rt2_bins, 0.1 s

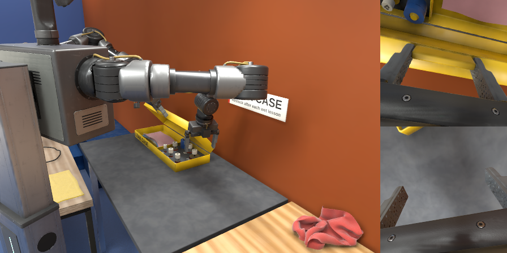R 454 -315 966, 14 19 -97, 79 -61 0, 110. L 620 23 1016, 53 -25 -81, 42 91 0, 80. Base. Camera -433 -840 1427, 79 51 -34, 55 -84 1

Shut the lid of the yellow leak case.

0 128 128 128 128 128 128 0 121 131 119 131 134 128 84 128 128 128
